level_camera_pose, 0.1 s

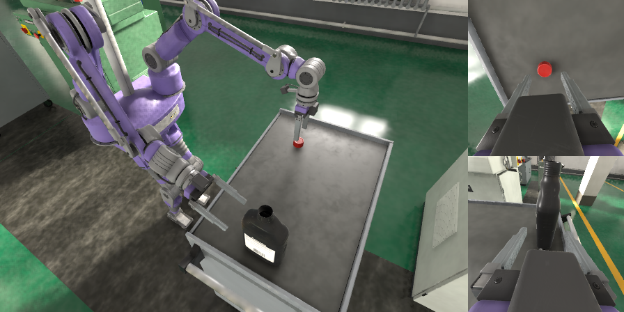R -46 598 328, 78 34 -53, -56 0 -83, 80. L 200 645 679, 0 100 0, -56 0 -83, 63. Camera 1542, -5 75 66, 100 7 0
R488650332578534447444500417080 L550661420500600500444500417063

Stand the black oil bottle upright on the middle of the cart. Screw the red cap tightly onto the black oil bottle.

R489650331578535447444500417080 L550662420
